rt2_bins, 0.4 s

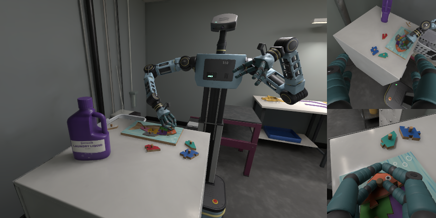R 422 -228 56, 32 71 -63, 92 -39 2, 0, tips 19 -6 131, 19 8 131, -19 9 130, -19 -15 131. L 442 115 382, 34 -69 -64, -85 -52 10, 112, tips 19 66 131, 19 -66 131, -19 -66 131, -19 66 131. Base. Camera 1255 -29 464, -90 -28 -33, -31 95 2

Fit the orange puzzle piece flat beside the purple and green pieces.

0 128 128 128 128 128 128 200 128 115 129 128 142 130 128 141 129 128 117 129 128 127 128 128 128 128 0 128 128 128 128 128 128 128 128 128 128 128 128 128 128 128
